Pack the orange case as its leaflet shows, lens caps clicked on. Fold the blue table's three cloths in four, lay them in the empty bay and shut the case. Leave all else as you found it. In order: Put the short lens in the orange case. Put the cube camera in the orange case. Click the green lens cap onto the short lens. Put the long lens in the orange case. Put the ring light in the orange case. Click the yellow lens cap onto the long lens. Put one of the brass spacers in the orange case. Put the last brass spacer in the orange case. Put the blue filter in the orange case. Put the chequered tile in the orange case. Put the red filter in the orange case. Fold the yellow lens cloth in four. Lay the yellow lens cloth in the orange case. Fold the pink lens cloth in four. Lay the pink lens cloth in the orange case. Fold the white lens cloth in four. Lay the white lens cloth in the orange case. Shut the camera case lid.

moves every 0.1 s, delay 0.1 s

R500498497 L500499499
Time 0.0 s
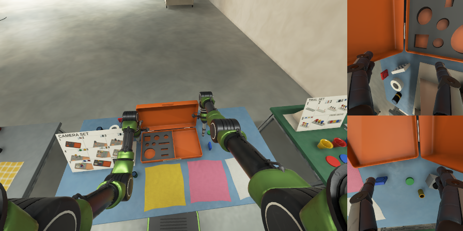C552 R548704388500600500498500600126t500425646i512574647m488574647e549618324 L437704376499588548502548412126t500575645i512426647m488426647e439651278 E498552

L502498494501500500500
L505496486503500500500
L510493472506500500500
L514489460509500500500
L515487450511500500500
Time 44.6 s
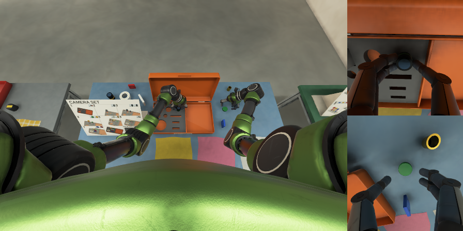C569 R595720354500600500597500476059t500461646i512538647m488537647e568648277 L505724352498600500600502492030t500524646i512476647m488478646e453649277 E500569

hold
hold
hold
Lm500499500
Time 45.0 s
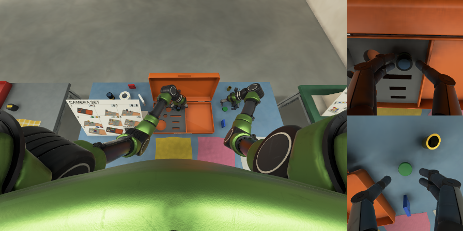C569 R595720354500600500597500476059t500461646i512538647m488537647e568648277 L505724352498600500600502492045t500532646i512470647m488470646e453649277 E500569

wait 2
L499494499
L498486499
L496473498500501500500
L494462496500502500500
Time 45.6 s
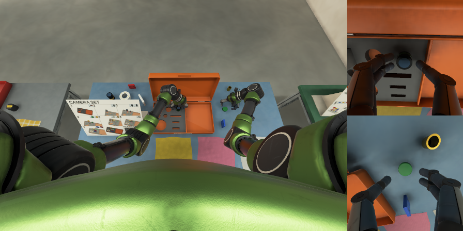C569 R595720354500600500597500476059t500461646i512538647m488537647e568648277 L505722352498600500600502492045t500532646i512469647m488470646e453649276 E500569

R499499499 L489453493500504499500
L484447490500505499500
L480443488500507499500
L478442487500507499500
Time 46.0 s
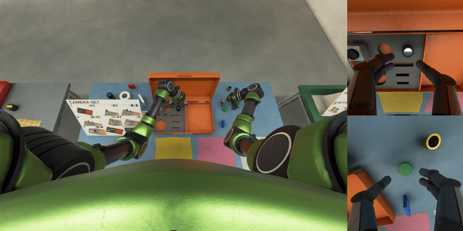C569 R595720354500600500597500476059t500461646i512538647m488537647e568648277 L502708351499600501599501488045t500532646i512469647m488470646e451651273 E500569

L476442488500507500500
L472444489499505500500t500501500i500499500m500499500
L464450493499502500500
L456457498499499500500t500502500i500498500m500498500
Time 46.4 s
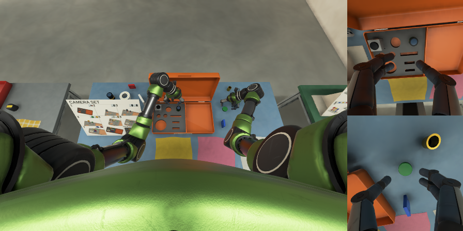C569 R595720354500600500597500476059t500461646i512538647m488537647e568648277 L495690347500600501598500482046t500532646i512469647m488469646e448652270 E500569

L448469505499494500500
L442480510500490500500t500502500i500498500m500498500
L440490514500487500500
L439497516500486500500t500502500i500498500m500498500
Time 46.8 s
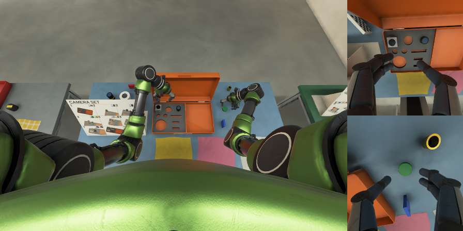C569 R595720354500600500597500476059t500461646i512538647m488537647e568648277 L477680350501600501599499490050t500534646i512467647m488467646e444652270 E500569

L439501517500485501500
L439502518500485501500t500502500i500498500m500497500
L439502519500484501500m500498500
L439502519500484500500t500502500i500498500m500498500
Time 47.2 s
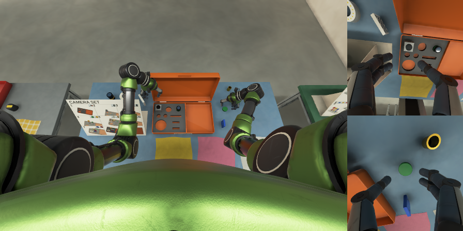C569 R595720354500600500597500476059t500461646i512538647m488537647e568648277 L461681355501600500600499504053t500536646i512466647m488465646e441652271 E500569

L439502519500484500500i500498500
L439503518500485501500t500502500i500498500m500498500
L439503518500485501500i500498500
L439503518500485501500t500502500i500498500m500498500
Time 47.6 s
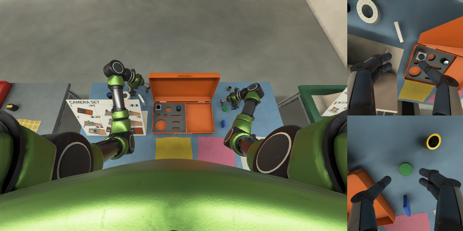C569 R595720354500600500597500476059t500461646i512538647m488537647e568648277 L442681361501600500598499521057t500538646i512464647m488464646e437651275 E500569

L439504517500485501500
L439506517501485501500i500498500m500498500
L440510517501485501500t500501500
L441513516501486500500t500501500
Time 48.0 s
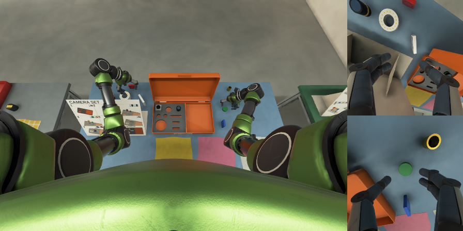C569 R595720354500600500597500476059t500461646i512538647m488537647e568648277 L421684368500600500592500538061t500539646i512462647m488462646e430648281 E500569

L442518515500487500500
L442521514500488500500
L444525514500489501500
L445528513501490501500t500501500i500499500m500499500
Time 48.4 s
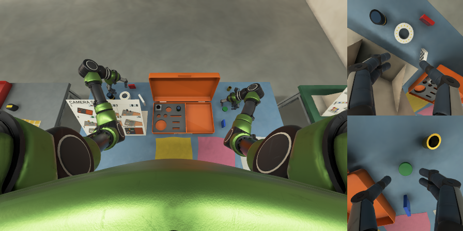C569 R595720354500600500597500476059t500461646i512538647m488537647e568648277 L405689372501600500587499549061t500540646i512461646m488461646e425646285 E500569

L446530512501490501500
L446530512501491501500
L447530512501491501500
L448530511500491501500m500499500
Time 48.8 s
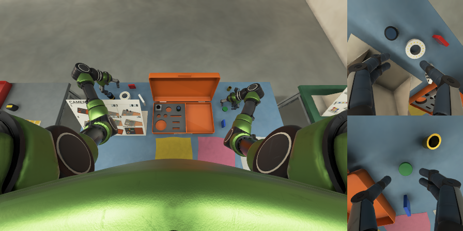C569 R595720354500600500597500476059t500461646i512538647m488537647e568648277 L388698377501600500582500558063t500540646i512461646m488461646e417642290 E500569

L455526509500492501500
L464520507500493501500
L478512504
hold
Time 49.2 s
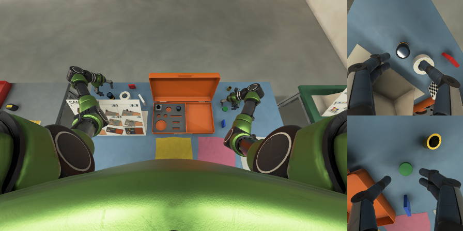C569 R595720354500600500597500476059t500461646i512538647m488537647e568648277 L374707380500600500576500565063t500541646i512461646m488460646e407633298 E500569

hold
L499499499
L500499499
hold
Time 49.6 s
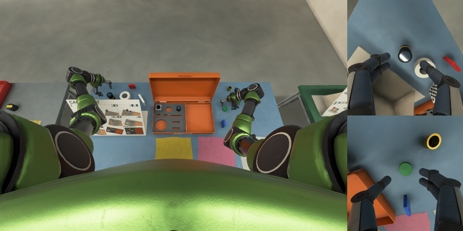C569 R595720354500600500597500476059t500461646i512538647m488537647e568648277 L373708380500600500575500566063t500541646i512461646m488460646e407633298 E500569

R500500500 L500500499
R500504500500501500500 L501503499
R500509500t500501500i500499500m500499500 L502508498t500499500i500501500m500501500
R501517499500501499500t500504500i500497500m500497500 L503515497t500496500i500503500m500503500
R501522499500500498500t500502500i500498500m500498500 L503520497t500498500i500502500m500502500
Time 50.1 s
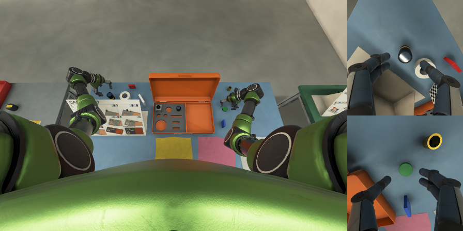C569 R595722354500600500597500475059t500461646i512537647m488537647e569648277 L373709380500600500575500566062t500540646i512461646m488461646e407633299 E500569

R501524499500500498500t500504500i500497500m500497500 L503522497t500496500i500503500m500503500
R500521500t500501500i500499500m500499500 L502521497501500499500t500501500i500501500m500501500
R500517499 L502518498t500501500
R500512499t500499500 L501516498t500501500i500499500
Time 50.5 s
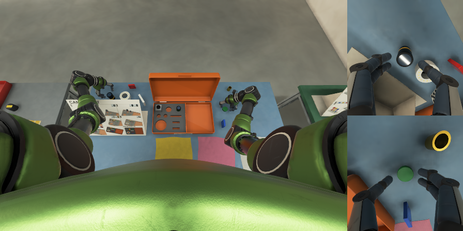C569 R595728355502600499597498475053t500465646i512535647m488535647e569648279 L373715380500600500576500566057t500537646i512463647m488463646e406631300 E500569

R500507499 L501512498500500500500
R501504499 L501509498
L501505498
hold
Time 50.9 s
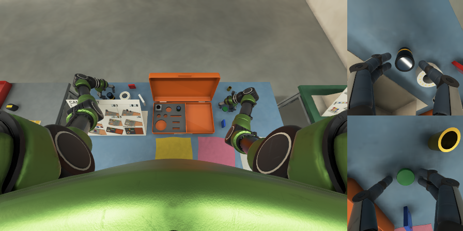C569 R595731354502600500597498475054t500464646i512535647m488535647e570647280 L374720379501600500576499566058t500538646i512463646m488463646e404629302 E500569

R500501499
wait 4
L501498499
hold
hold
Rt500499500
hold
hold
Lt500495500i500505500m500505500
